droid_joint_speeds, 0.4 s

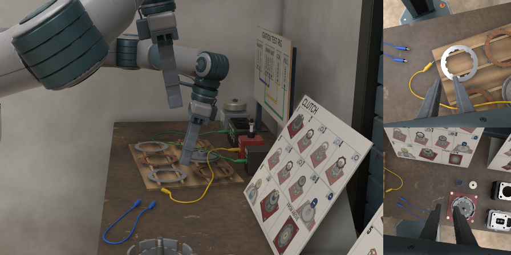R joints 121 64 -88 122 -72 104 -111, 476 -350 328, 17 -3 -99, -16 -99 0, 28. L joints 87 13 -89 80 99 -99 -125, 594 23 80, -26 6 -97, 22 98 0, 28. Torso joints 643. Base. Camera 232 -1372 561, 25 93 -26, 97 -26 1

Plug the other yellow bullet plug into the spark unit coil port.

[0.02, -0.01, 0.01, -0.02, 0.02, 0.02, 0.00, 0.78, 0.06, -0.22, -0.12, 0.22, -0.14, -0.08, -0.97, 0.78, -0.013, 0.000, 0.000, 0.000]
